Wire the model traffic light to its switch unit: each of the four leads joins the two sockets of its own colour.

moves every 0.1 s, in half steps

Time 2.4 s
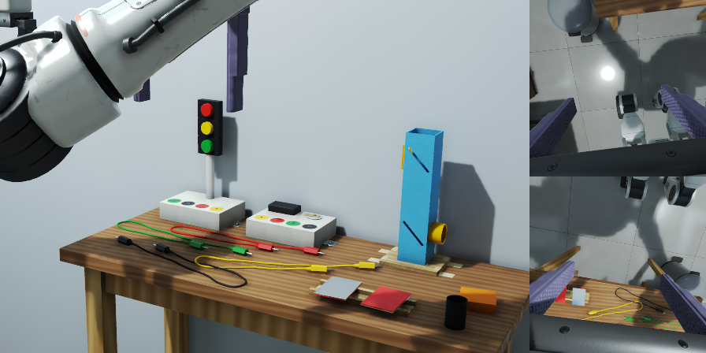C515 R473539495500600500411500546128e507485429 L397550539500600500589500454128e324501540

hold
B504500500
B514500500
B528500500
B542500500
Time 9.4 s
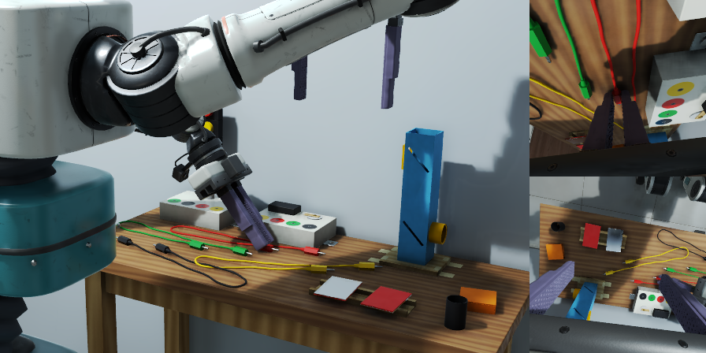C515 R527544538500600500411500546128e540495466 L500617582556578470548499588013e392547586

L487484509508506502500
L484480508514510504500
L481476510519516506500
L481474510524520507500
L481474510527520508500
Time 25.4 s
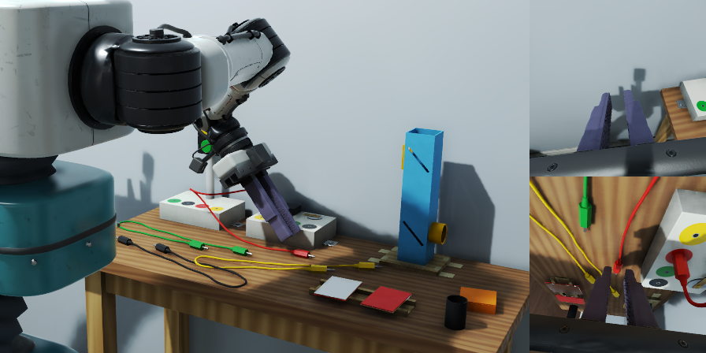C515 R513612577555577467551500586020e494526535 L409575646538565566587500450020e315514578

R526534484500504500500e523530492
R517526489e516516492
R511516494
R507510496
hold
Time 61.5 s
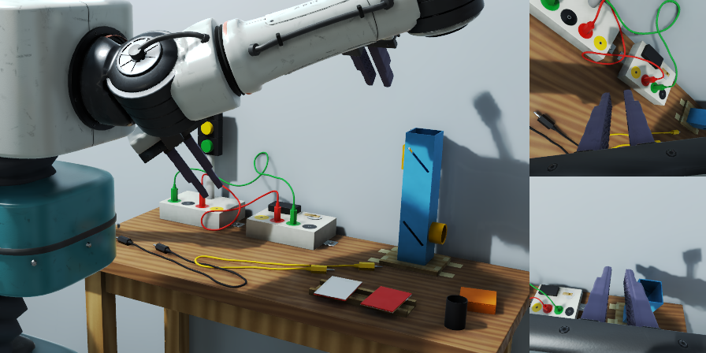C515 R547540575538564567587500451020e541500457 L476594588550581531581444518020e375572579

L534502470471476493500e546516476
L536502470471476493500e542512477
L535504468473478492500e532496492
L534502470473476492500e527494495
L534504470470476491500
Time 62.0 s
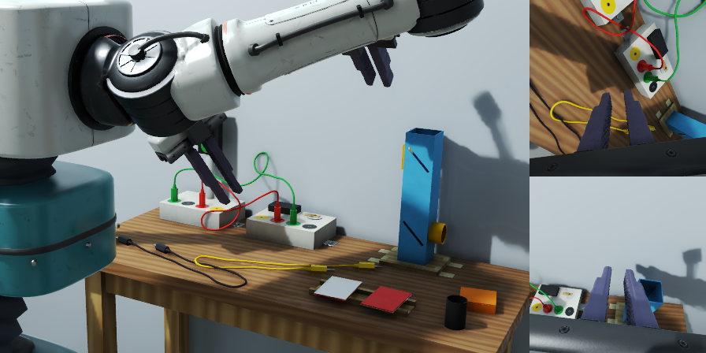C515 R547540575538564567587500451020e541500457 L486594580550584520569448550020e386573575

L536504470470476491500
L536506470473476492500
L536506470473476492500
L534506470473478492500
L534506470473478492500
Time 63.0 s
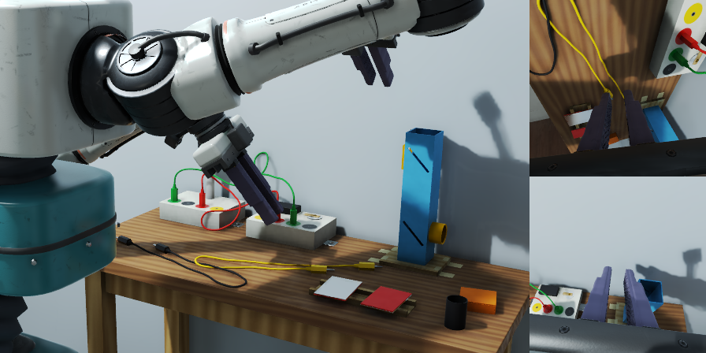C515 R547540575538564567587500451020e541500457 L504598565558582500531478593020e398578562

L533520473473476492500e504510486
L530522475475478491500e503512485
L526524477478482493500e499510489
L520522482484488495500e498504496
L512520489489492497500
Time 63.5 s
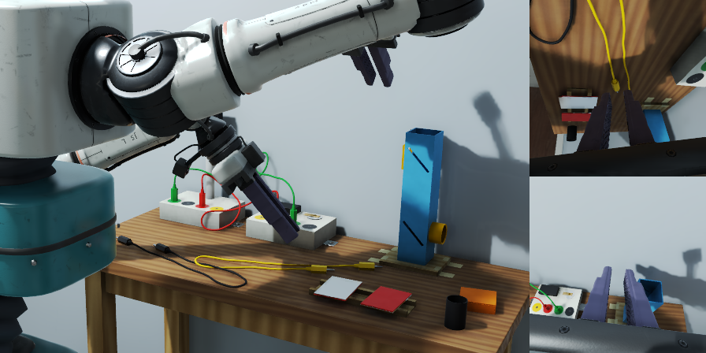C515 R547540575538564567587500451020e541500457 L512605558564577493512499599020e399580560

L506512494
L504506498
hold
hold
hold
L510512497
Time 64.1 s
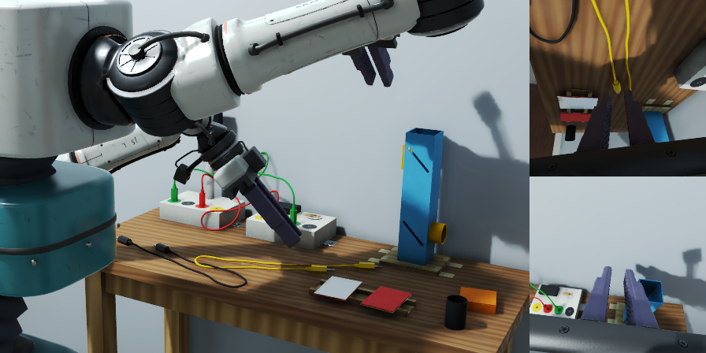C515 R547540575537564567587500451020e541500457 L513606558564576493511500599020e399581559

L522526495e513490500
L533536494501500502500e520482503
L534538496e523478506
L529532496e518482504
L520524499e513488502
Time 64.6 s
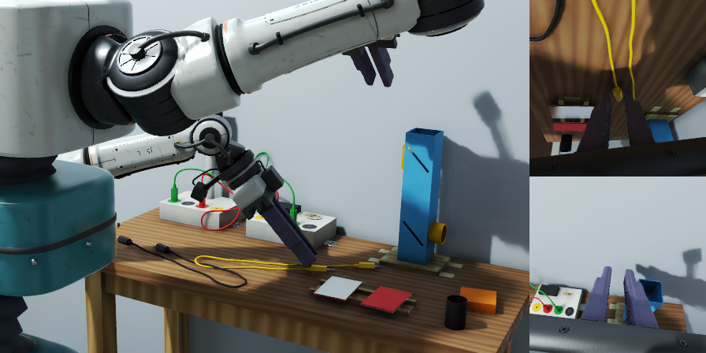C515 R547540575538564567587500451020e542500457 L520615556563577493511500599020e404576559

L512516498e509494500
L508510498
L504504500
hold
hold
L500500500498500501480
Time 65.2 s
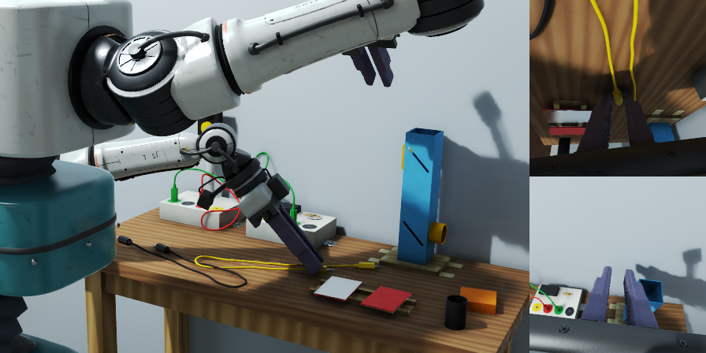C515 R547540575537564567587500451020e542500457 L522617556563577493511500599020e405576559

hold
hold
hold
hold
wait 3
L498494501503500501500
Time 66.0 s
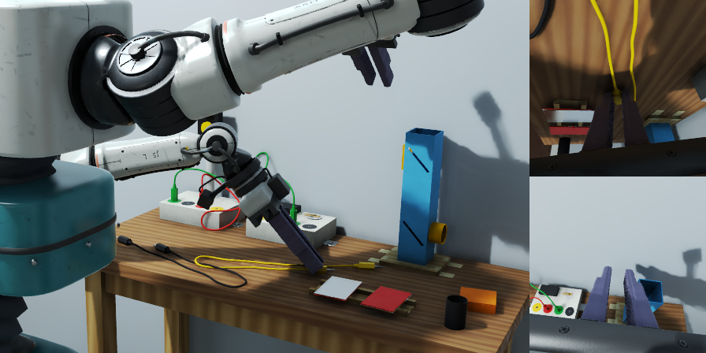C515 R547540575537564567587500451020e542500457 L522617556563577493511500599013e405575559

L496486502
L496476505505506504500
L494466506509510509500
L490458510516514514500
L485456515520518516500
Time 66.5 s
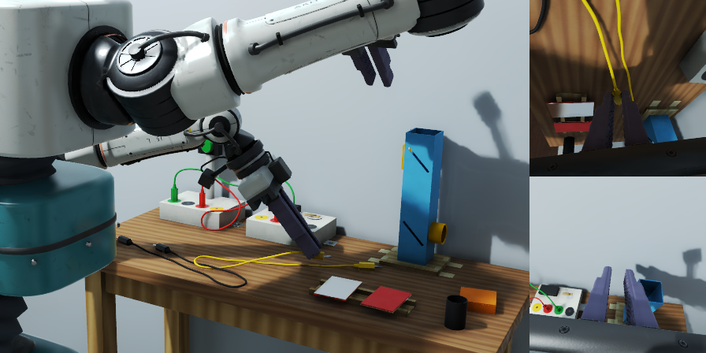C515 R547540575538564567587500451020e542500457 L521610558558581495518493598013e408570562

L480458518521520518500
L476460522522520520500
L473462526522522520500
L470466529522522520500
L467472531524522519500
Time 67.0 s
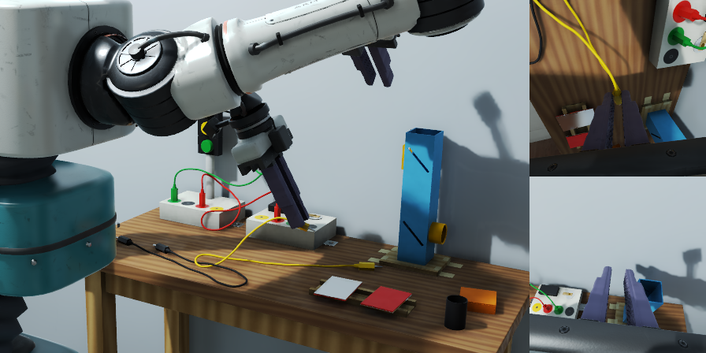C515 R547540575538564567587500451020e542500457 L515600563544590502537480591013e413557567

L467474531524522519500
L467476536524520519500
L467480536522520520500e508470507
L464484535522520520500
L464484535524522519500
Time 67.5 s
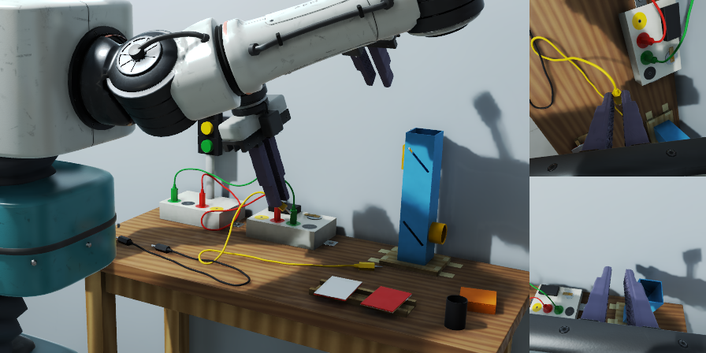C515 R547540575537564567587500451020e542500457 L505593573528595516560470574013e414548571

L465484537524522519500
L466488538522520520500
L464492539522520520500
L464492539524522519500
L464494539524522519500
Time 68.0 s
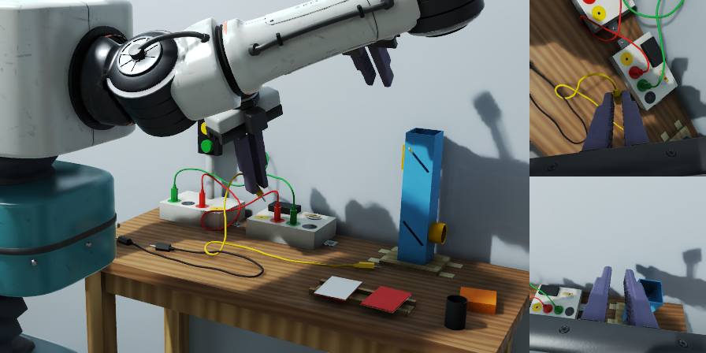C515 R547540575537564567587500451020e542500457 L495590584516593533579468552013e412542574

L464496539524520519500
L464498539522520520500
L465500541522520520500e484496513
L466502543524520519500
L467506540524522519500
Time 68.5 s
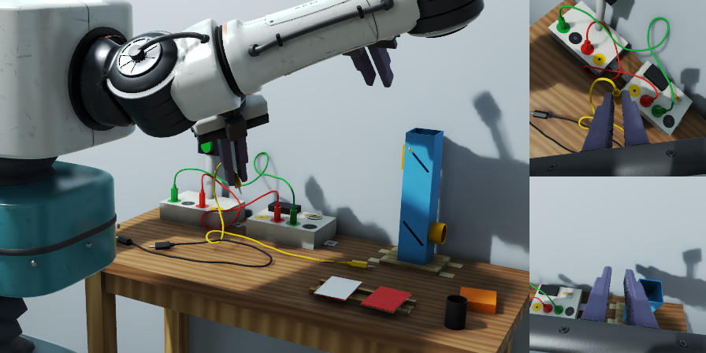C515 R547540575537564567587500451020e541500457 L486590595508586551592475529013e408539578

L470508541524522519500
L472510542522520520500e482484514
L473514544522520520500e481478515
L475518543522520520500e480484513
L479524541521520518500
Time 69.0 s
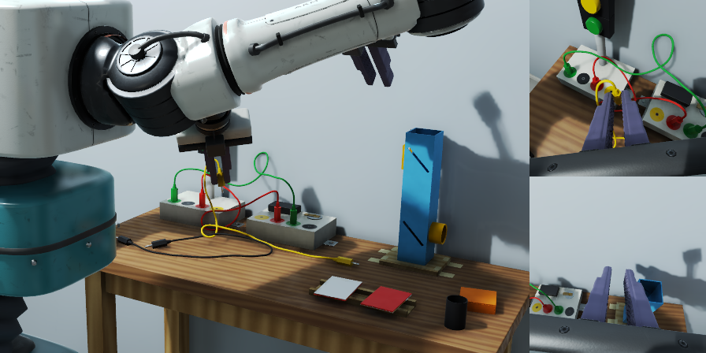C515 R547540575537564567587500451020e542500457 L478593606505574567599489505013e403536582

L485528540520520516500
L491530534516516514500
L498528526512512510500
L500520518507506505500
L501512511504504503500
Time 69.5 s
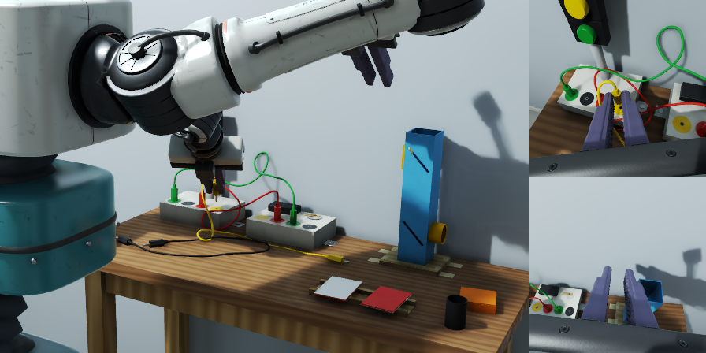C515 R547540575537564567587500451020e542500457 L476600615506565576600501491013e401538583

L502506504
hold
L500500500
hold
hold
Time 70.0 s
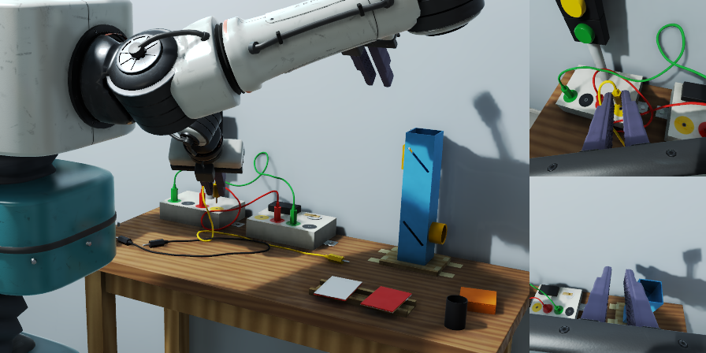C515 R547540575537564567587500451020e542500457 L476601615507565576600501490013e401538583

L499502498
L501506497
L501512497
L501514497
L499518498
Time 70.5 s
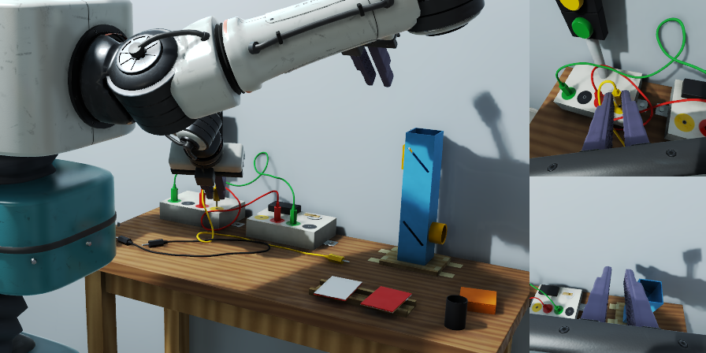C515 R547540575537564567587500451020e542500457 L476603615507565576600501490013e402539582

L499522498
L496524497
L496530497
L495530496
L495532496
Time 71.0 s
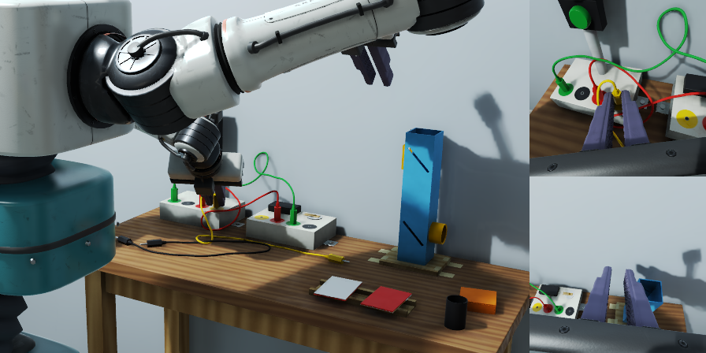C515 R547540575538564567587500451020e542500457 L476606614507562578600500490013e402541581

hold
hold
hold
L496518497
L496510497
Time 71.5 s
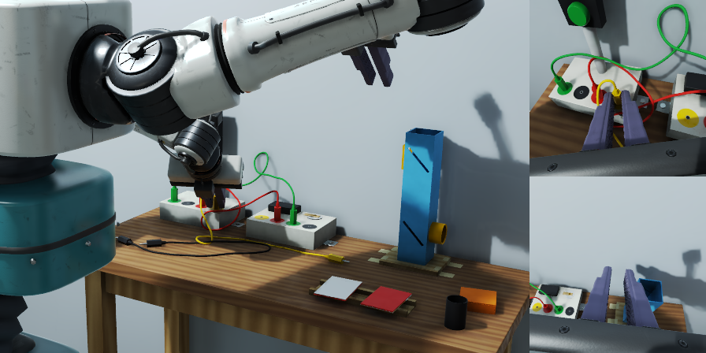C515 R547540575538564567587500451020e542500457 L476607615507562578600500490013e402542581

L499504498
L499498498
L499496498
hold
hold
L500500500
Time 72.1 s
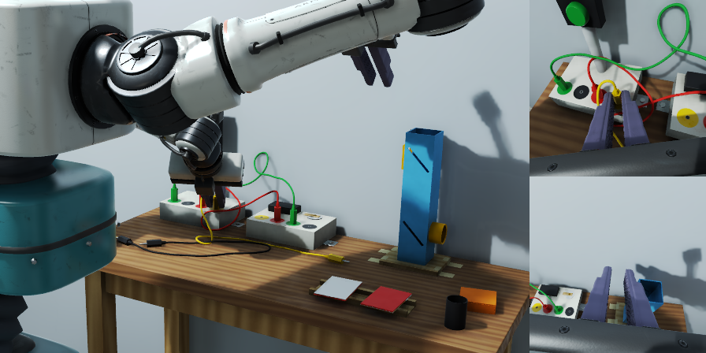C515 R547540575537564567587500451020e542500457 L476607615507565576600501490013e402541582

hold
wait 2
L500500500500500500510
L500500500500500500507
hold
hold
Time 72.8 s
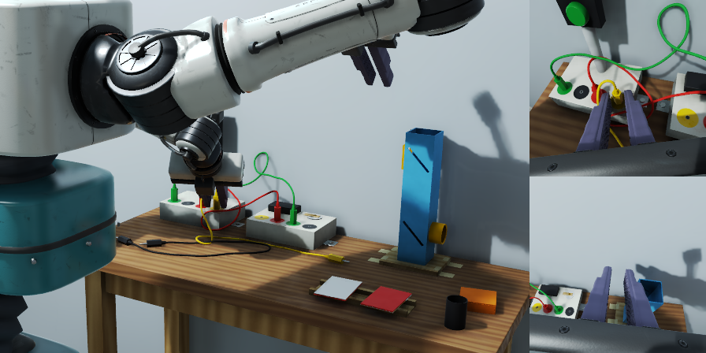C515 R547540575537564567587500451020e542500457 L476607615507565576600501490020e402541582

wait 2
R498502501 L499498498
R492506502497498499500 L498492492
R483512502493496499500 L499482485
R479520502487492498500 L496470475
R478526505481486494500 L492454468
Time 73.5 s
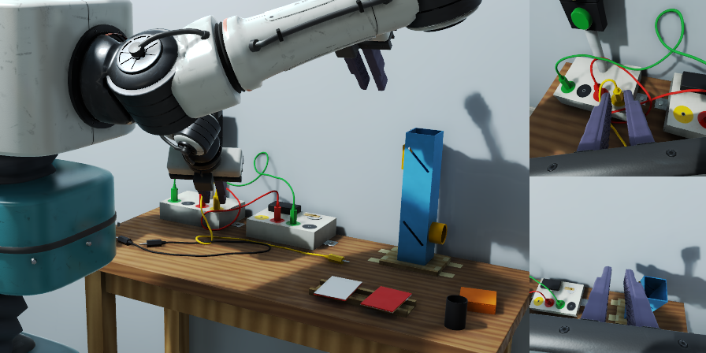C515 R544543575536567565589497454020e541499459 L476603611507565576600501490020e402539582

R475532504474482494500 L484436470e494450510
R476536502471482493500 L478420480e487434514
R478536501469480494500 L470410495
R480538501469480494500 L464408510
R482538500469480494500 L459410524
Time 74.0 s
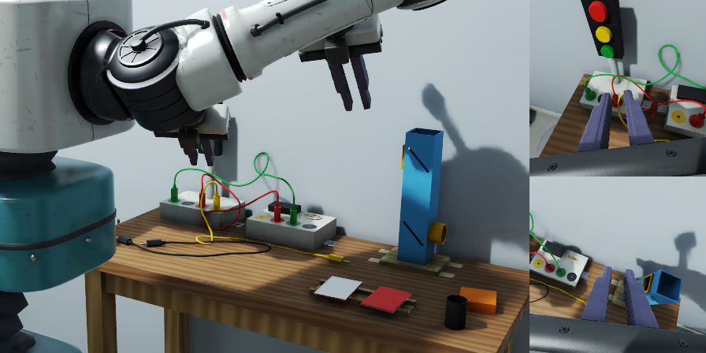C515 R538552576530580551595481474020e539494470 L469582608507564576599501490020e397524586

R484538500469480494500 L454410533
R484538500469480494500 L454412536
R484538500471480493500 L451416540
R484538500471480493500 L448418543
R486538499469480494500 L446420547
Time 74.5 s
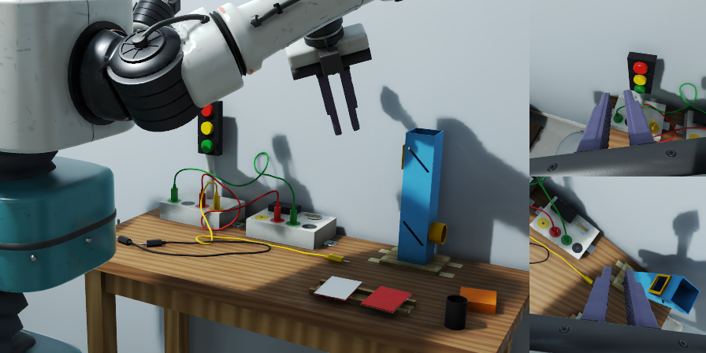C515 R534563576528590532596471499020e535492483 L456558618507565576599501490020e380510591

R487538500469480494500 L441426547
R487538500469480494500 L440436545
R486538499471480493500 L445446541
R487538498471480493500 L453460534
R490540498469480494500 L464476526
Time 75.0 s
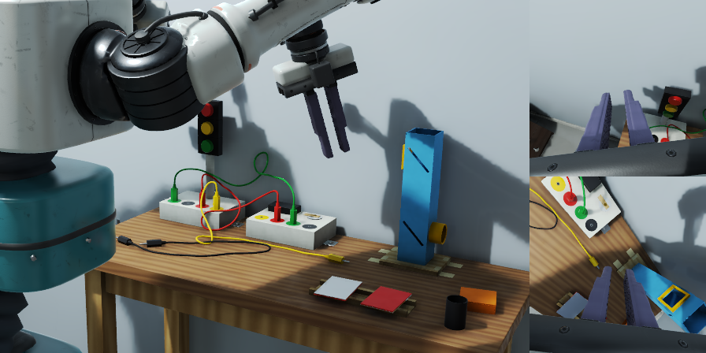C515 R530573576530595511591468526020e530494498 L441542629507565576599501490020e362504591

R488540499469480494500 L479488516
R488540499471480493500 L490496507
R488540499471480493500 L498498501
R488540499471480493500
R488538499471480493500
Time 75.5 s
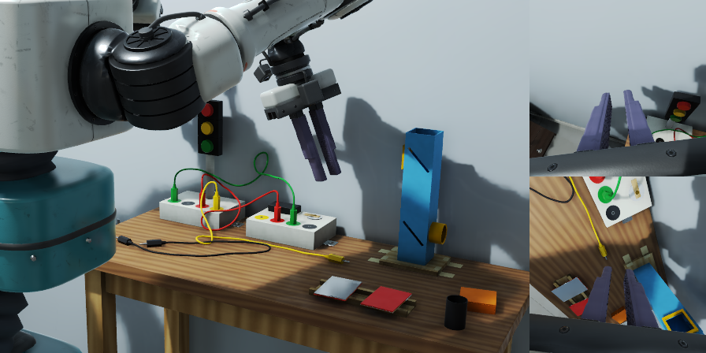C515 R527584576536593490582474551020e521500513 L438540631507565576600501490020e359503591

R490538498468480492500
R490540498468480492500
R490542498471480493500
R493540499471480493500
R495542498471480493500
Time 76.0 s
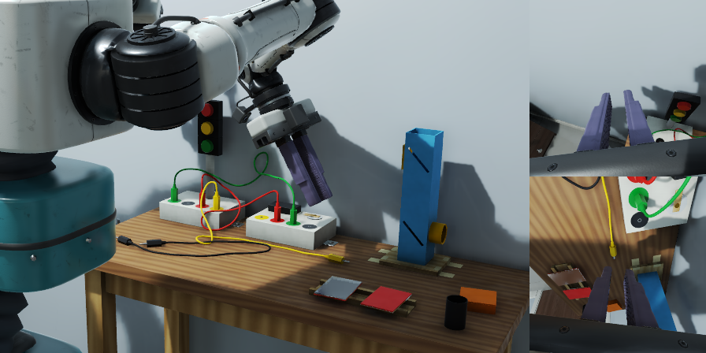C515 R524595575545584471569487571020e509511526 L438540631507565576600501490020e359503591

R493542499474480494500
R493540499477484494500
R496534500482488496500
R496528500489490497500
R498520501495494498500e492530506
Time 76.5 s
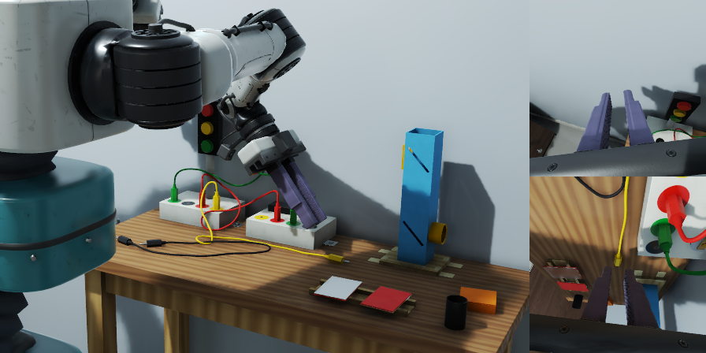C515 R523605575554576462558499581020e499523533 L438540631507565576600501490020e359503591

R500510500497498499500
hold
hold
hold
R511512494501500502500
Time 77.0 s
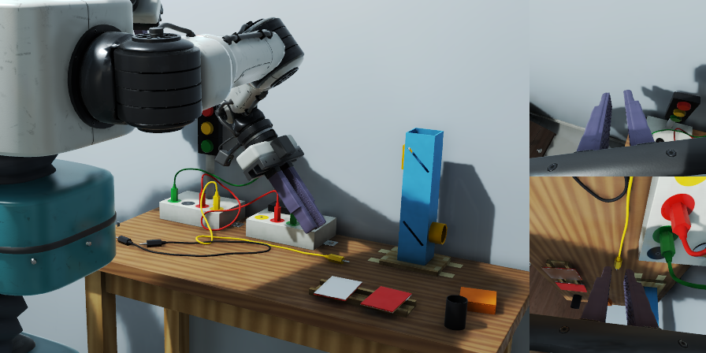C515 R523606575554575462557500582020e499526533 L438540631507565576600501490020e359504591

R522524486502498504500
R529536478502498504500
R530540480504498503500e537518480 Le500500500
R525534482e531524486
R518526486
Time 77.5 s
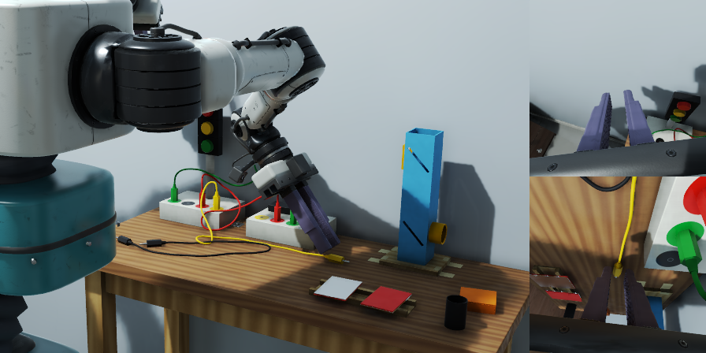C515 R529615570553577464556500583020e507529529 L438540631507565576600501490020e359504591

R510516493
R507510496
hold
hold
R500500500500500500480
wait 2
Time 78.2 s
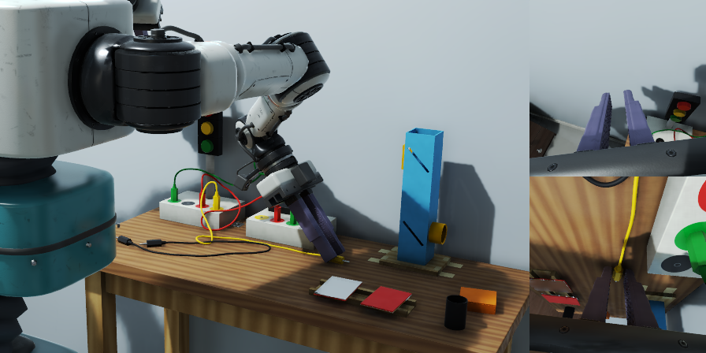C515 R531617569553577464556500583020e508530528 L438540631507565576600501490020e360504591

hold
hold
hold
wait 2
R500494500500502500500
R500486500503502501500
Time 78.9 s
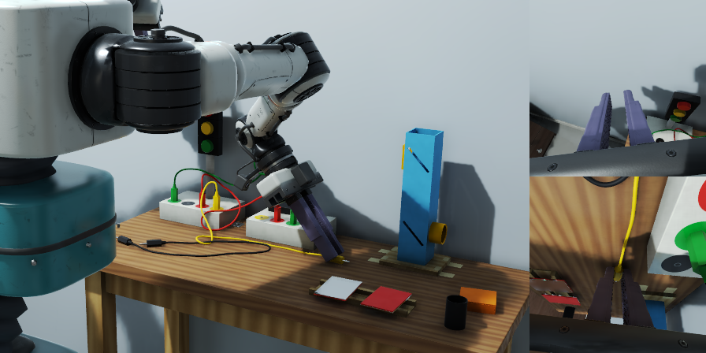C515 R531617569553577464557500582013e508530528 L438540631507565576600501490020e360504591

R498476501508506502500
R496470502514510504500
R493464504521514505500
R491462505526518506500
R488460507529522507500
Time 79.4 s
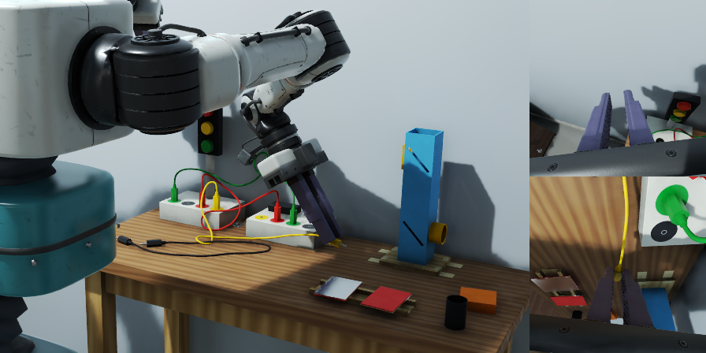C515 R530609570547584472565489575013e516521523 L438540631507565576600501490020e359504591

R484462508530522509500
R482464509529522507500
R481466510531522506500
R478470514531520506500
R477470517532520508500
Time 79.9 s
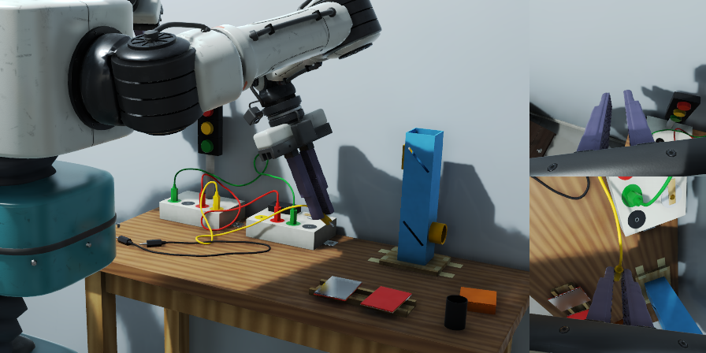C515 R525599573537592489580475555013e524512513 L438540631507565576600501490020e359504591

R474474516530522509500
R473476517530522509500
R472478520531520506500
R471480522531520506500
R469484523530522509500
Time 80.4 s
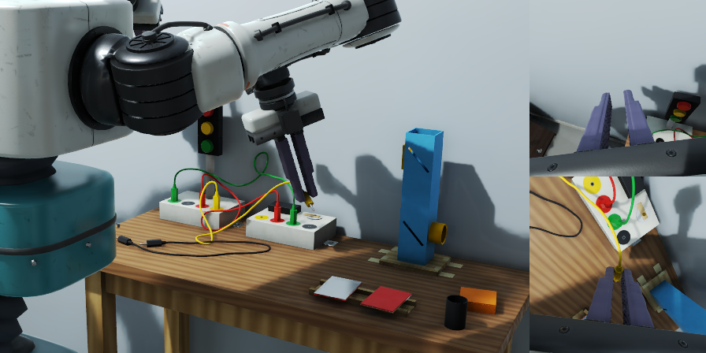C515 R517593578530595510590468530013e529508506 L438540631507565576600501490020e359504591

R469486523532522508500
R469488523532520508500e507490487
R469490523532520508500
R468494526532522508500
R469496528531522506500
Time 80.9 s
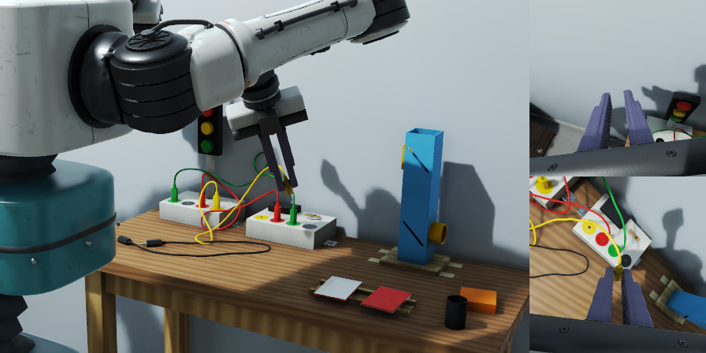C515 R509589584527591532596471502013e531507503 L438540631507565576600501490020e359504591

R470500529531520506500
R470504529532520508500
R472506528532522508500
R473510530532522508500
R478516532532522508500
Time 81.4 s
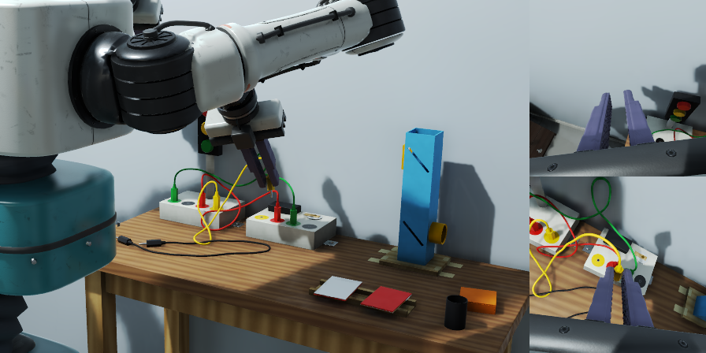C515 R501591592530580551595481475013e530511506 L438540631507565576600501490020e359504591

R482520530532522508500
R486524530531520506500
R493528529528518506500
R495530525523516506500e486538521
R500526521518512504500
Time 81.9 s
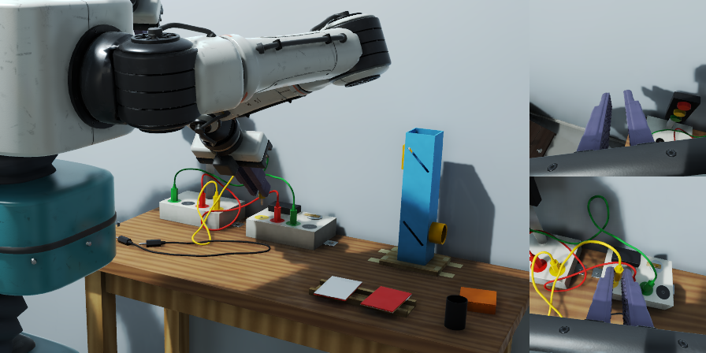C515 R498597600536567565589496455013e527523512 L438540631507565576600501490020e359504591

R501518515511508503500
R502514508
hold
hold
R500500500
